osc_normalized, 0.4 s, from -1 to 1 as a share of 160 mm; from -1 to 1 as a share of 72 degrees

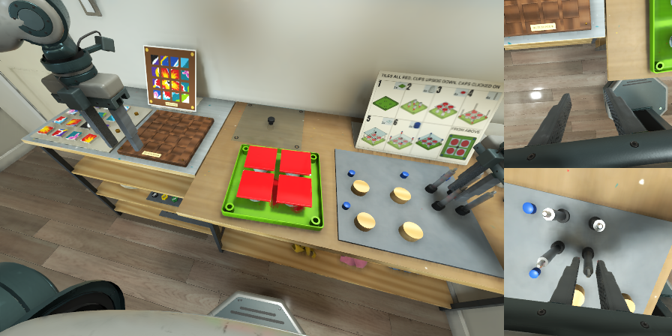R 548 -539 99, -1 0 -100, -100 0 1, 30. L 431 388 258, 0 0 -100, 0 -100 0, 60. Base. Camera 130 12 588, 64 11 -76, 17 -99 0

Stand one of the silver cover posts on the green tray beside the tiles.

[-0.001, 0.003, -0.026, 0.000, 0.000, 0.000, 0.54, 0.000, 0.000, 0.000, 0.000, 0.000, 0.000, 0.06, 0.000, 0.000, 0.000]
